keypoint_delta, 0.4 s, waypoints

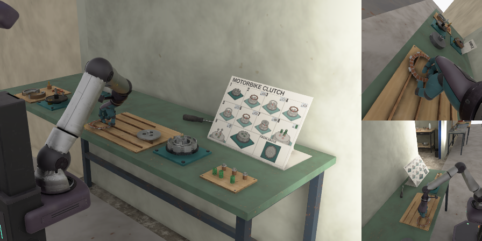R -341 768 1947, 0 100 0, -71 0 71, 13, tips 17 27 106, 17 67 107, 7 43 74, -10 40 66, -21 39 59. Base. Camera 787, 0 36 93, 100 0 0

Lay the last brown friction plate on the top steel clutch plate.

R502520501504500496497500502t500500500i500500500m500500499r500500500l501500500 B500500500
